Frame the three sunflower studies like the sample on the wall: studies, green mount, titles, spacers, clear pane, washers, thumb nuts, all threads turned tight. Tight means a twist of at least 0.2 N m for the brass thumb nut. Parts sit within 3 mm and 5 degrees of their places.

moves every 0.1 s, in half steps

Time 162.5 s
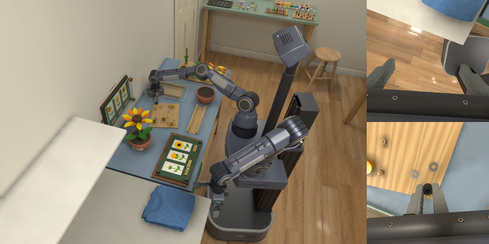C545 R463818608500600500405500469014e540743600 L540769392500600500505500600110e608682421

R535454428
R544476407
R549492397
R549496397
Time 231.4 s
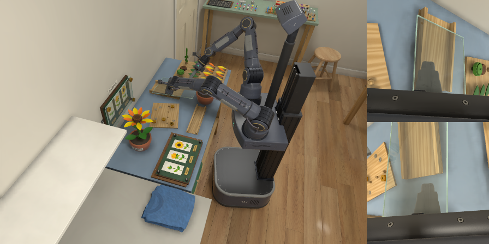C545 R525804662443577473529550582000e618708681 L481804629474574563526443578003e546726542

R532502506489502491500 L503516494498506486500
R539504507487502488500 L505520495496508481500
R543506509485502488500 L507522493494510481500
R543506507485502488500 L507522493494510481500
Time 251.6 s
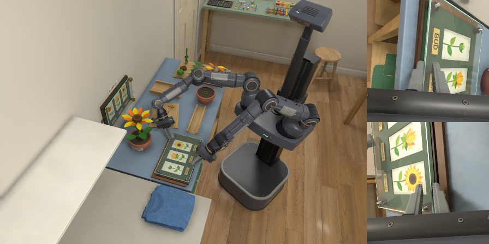C545 R491821529538574444423559526024e533756603 L523821479436574481423440524014e612720507

hold
hold
L502498502
hold
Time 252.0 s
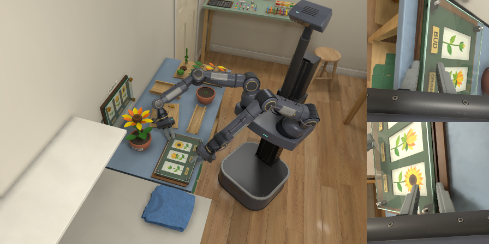C545 R491821528537574444423558526028e533756603 L523821480436575481423441525028e612720507

hold
hold
R495480511 L514484504
R489460521 L528466505
R492434517 L536448502501502494500
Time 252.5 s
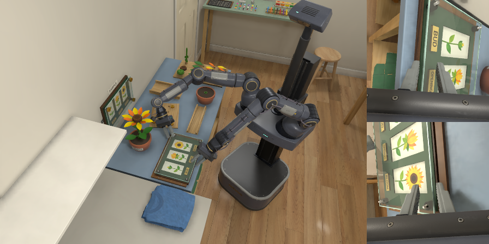C545 R490817530537574444423558526028e533754604 L525818481436575481423441525028e614717508

R499420506 L539442493504504482500
R502412498 L542458473509510463500
R504410499 L548476452511514441500
R504412500 L550488442515514431500
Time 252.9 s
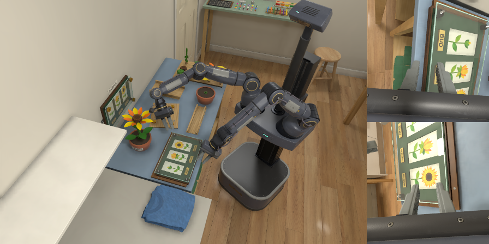C545 R490800531537574444423558526028e534745604 L534810476456589489413460528028e618712509

R506410503502498502500e508464497 L550490442515510431500
R520430517522492517500 L544492451513506441500
R540462535546484538500 L536494466509502457500
R550502549562482550500 L524496483505500476500
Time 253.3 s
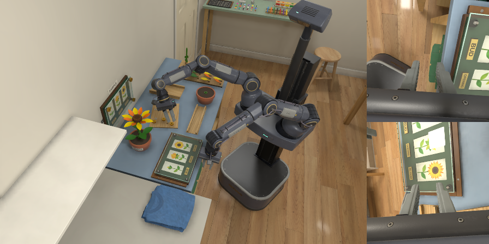C545 R493787534530586458415544529028e539730606 L542808465495600499405496530028e611725501

R552534555568484553500 L513498494
R539566545555490541500
R527586530537496527500e506488483 L502500500500500500500
R514584516518498514500
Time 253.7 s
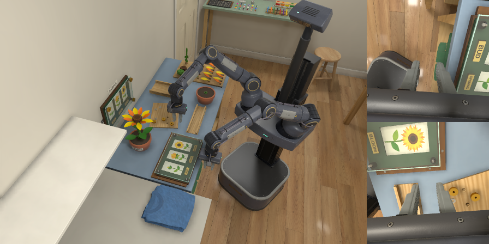C545 R501799543503600497405504532028e546716604 L543808465499600500405500530028e610728500

R509564505507498507500
R506534501
hold
hold
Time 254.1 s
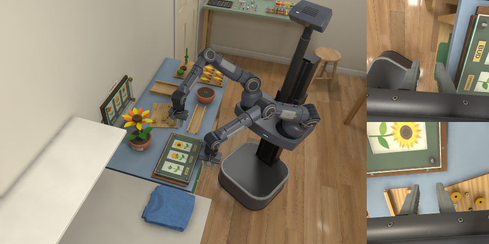C545 R502808544500600500405500531028e545719603 L543808465500600500405500530028e610728500

hold
B502501498
B508504491
B518510479
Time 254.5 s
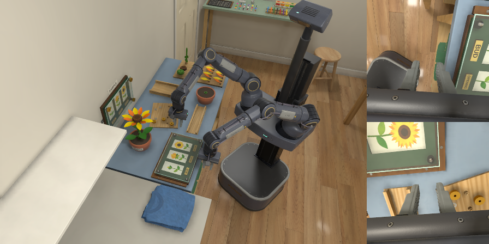C545 R501808545500600500406500533028e544719603 L540808465499600500405499532028e609728499

B529515465
B540520453
B549524443
B554526438
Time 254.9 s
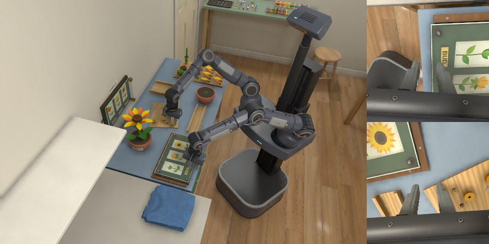C545 R492808549500600500410500544028e543719601 L522808464499600500410500543028e594728490

B559528432
B561529429
B560529431
B557527435
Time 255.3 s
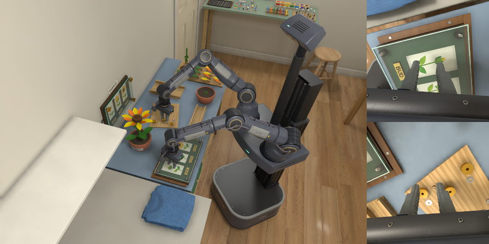C545 R479808559500600500422500563028e540719599 L489808470500600500422500562028e568728481

B553525438
B545522446
B535518458
B526514469
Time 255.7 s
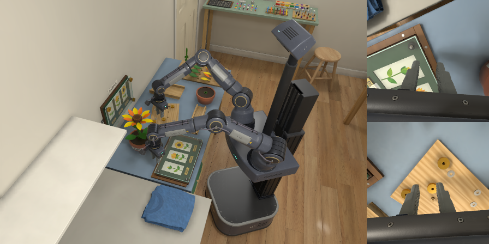C545 R471808568500600500432500573028e538718599 L469808478500600500432500573028e547728477

B514507483
hold
hold
hold
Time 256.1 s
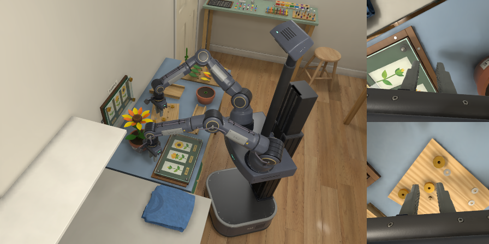C545 R471808570500600500433500575028e537718599 L466808480499600500433500574028e543727477

hold
hold
hold
hold
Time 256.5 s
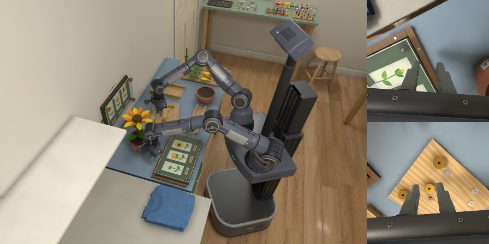C545 R471808569500600500433500575028e537719598 L466808480499600500433500574028e542728477

R520502502 L515496478
R540508505 L526494453
R561514510 L539490426
R573520513 L547490411
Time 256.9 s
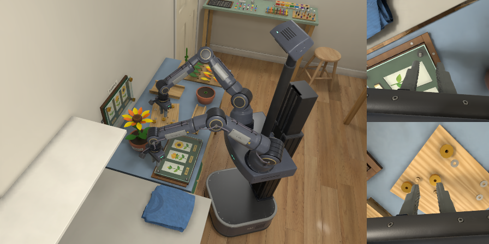C545 R479811571500600500433500575028e541715601 L472807469499600500433499574028e545721473

R579528514 L553490402
R575534513 L555490398
R555536509 L557488396
R532532504 L555488398
